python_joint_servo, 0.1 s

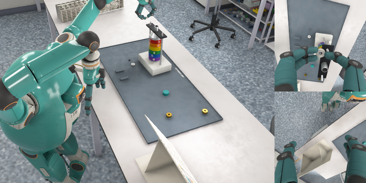R joints -13 146 62 97 -36 99 141, 319 -192 367, 0 0 -100, 1 100 0, 126, tips 0 -75 146, 12 74 147, -12 74 147. L joints 114 102 -81 67 -80 115 34, 369 598 298, -1 -1 -100, 74 67 -1, 15, tips 0 19 129, 12 -13 131, -12 -14 131. Torso joints 473. Base. Camera 630 -973 1108, -14 74 -65, 98 20 1
right.servo_j([-0.221, 2.547, 1.088, 1.695, -0.627, 1.736, 2.461])
right.gripper.move(0.126)
right.move_thumb(0.000, -0.075, 0.146)
right.move_index(0.012, 0.074, 0.147)
right.move_middle(-0.012, 0.074, 0.147)
left.servo_j([1.991, 1.780, -1.415, 1.173, -1.389, 2.015, 0.586])
left.gripper.move(0.015)
left.move_thumb(0.000, 0.019, 0.129)
left.move_index(0.012, -0.013, 0.131)
left.move_middle(-0.012, -0.014, 0.131)
torso.move(0.473)
base.move(0.000, 0.000, 0.000)

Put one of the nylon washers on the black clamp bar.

left.servo_j([1.984, 1.697, -1.410, 1.075, -1.411, 2.013, 0.525])
left.gripper.move(0.000)
left.move_thumb(0.000, 0.015, 0.128)
left.move_index(0.012, -0.010, 0.130)
left.move_middle(-0.012, -0.010, 0.130)
